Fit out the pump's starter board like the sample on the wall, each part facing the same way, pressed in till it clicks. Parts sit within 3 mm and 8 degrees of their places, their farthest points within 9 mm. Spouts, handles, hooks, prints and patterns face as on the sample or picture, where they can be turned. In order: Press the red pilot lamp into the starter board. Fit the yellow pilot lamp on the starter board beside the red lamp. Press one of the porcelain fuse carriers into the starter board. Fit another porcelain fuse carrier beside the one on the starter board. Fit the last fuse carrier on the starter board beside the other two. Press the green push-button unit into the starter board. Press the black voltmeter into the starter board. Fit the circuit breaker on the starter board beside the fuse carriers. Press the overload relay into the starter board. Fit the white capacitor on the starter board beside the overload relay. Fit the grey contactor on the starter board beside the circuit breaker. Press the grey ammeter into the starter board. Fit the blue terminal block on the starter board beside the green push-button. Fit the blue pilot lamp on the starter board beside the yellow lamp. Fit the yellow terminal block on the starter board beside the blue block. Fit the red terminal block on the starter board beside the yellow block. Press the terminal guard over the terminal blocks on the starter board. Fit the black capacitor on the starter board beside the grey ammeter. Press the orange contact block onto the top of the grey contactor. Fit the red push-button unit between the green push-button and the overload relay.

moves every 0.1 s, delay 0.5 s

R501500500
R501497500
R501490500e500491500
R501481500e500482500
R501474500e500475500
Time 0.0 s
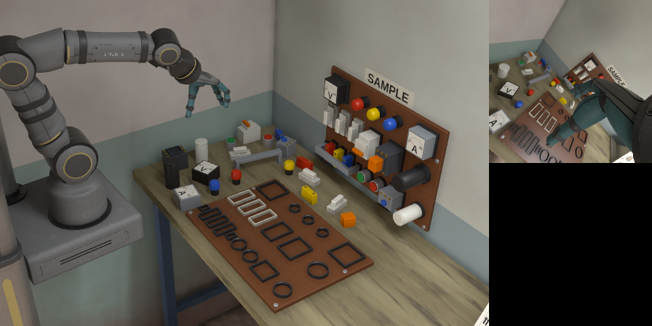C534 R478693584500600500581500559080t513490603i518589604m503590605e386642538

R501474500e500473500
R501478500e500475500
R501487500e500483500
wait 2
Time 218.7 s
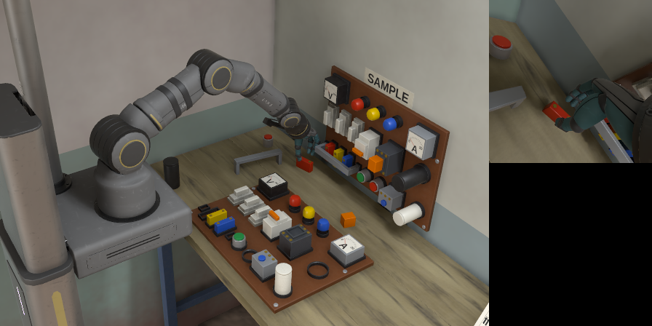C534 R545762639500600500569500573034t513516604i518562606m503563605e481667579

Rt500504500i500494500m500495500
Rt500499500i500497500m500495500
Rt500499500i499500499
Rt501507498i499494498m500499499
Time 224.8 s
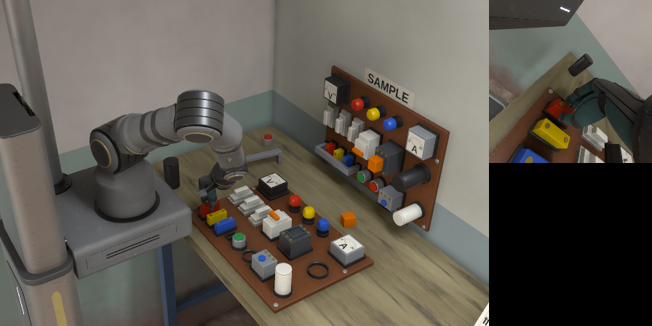C534 R478762580499600503450497587011t513526604i518548606m503550605e480656509

hold
R500502500t503523491i498483493m501492496
R500503500t503527489i498481492m501491496
R501505500t503527488i498480491
R501506500
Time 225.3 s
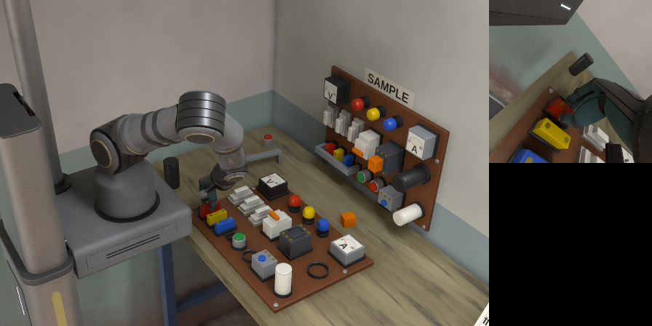C534 R478763580499600503450497587011t512526604i518548605m503550605e481656509

R501507500
R500509500
R500511500
R501512500
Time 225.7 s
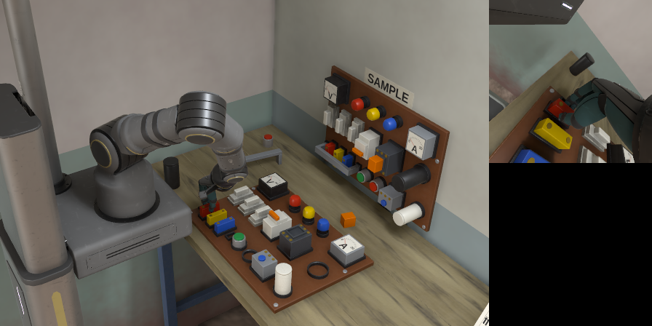C534 R478763580499600503450497587011t513526604i517548606m504550605e481657509

R501514499
R501515499
R501500500
hold
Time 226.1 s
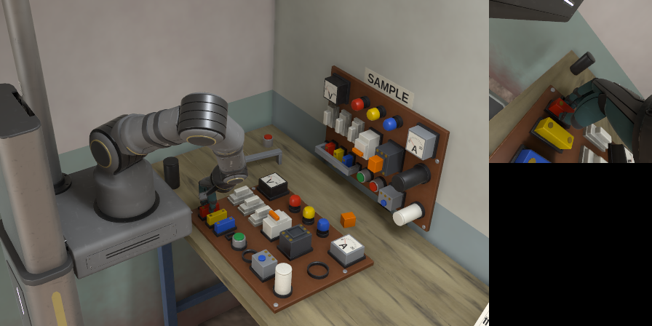C534 R478764580499600503450497587010t513526604i520548606m504550605e482658510

hold
hold
hold
hold
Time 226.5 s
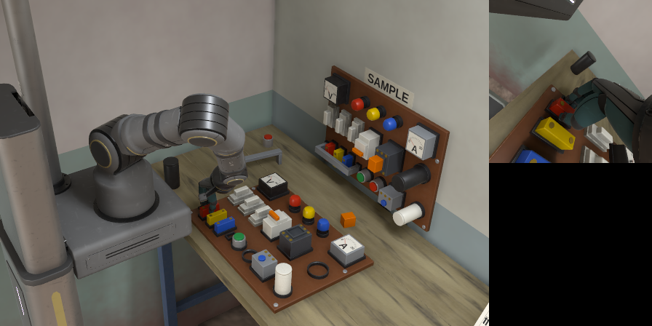C534 R478765580499600503450497587010t513526603i520547605m504549604e483658510

R500500499t501516495i498489496m500495498
R500498499t500501500i500499500m500499500
R500491499t500499500i500501500m500501500
R501483500t500499500i500501500m500501500
R505478508500501500500t500498499i500501499m500502499
R511479518i500502499m500502499
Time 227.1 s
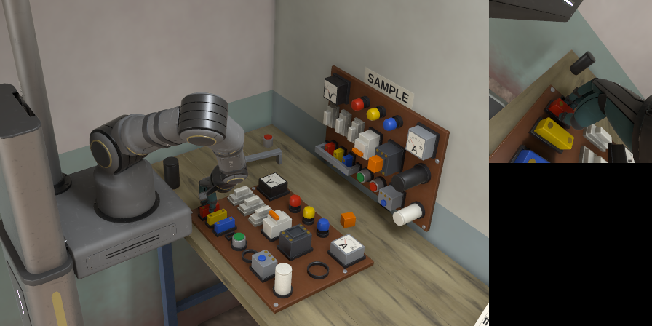C534 R478764580499600503451497587010t513526604i520548606m504550604e482658510

R518485533500502500500t500493500i500511499m500508500
R525490545499502500500t500489501i499515500m500512501
R530493554499503500500t500492501i498513500m500511501
R532495558499504500500i498507500
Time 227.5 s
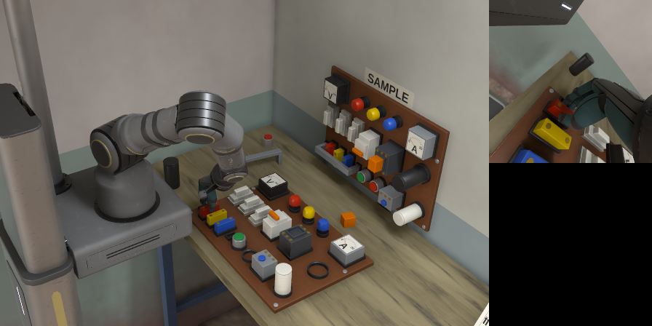C534 R478761580499600503451497587014t513524604i520550606m504552605e479654509

R533496560500504500500
R533498560500504499500
R533499560500503499500
R533500559500503499500
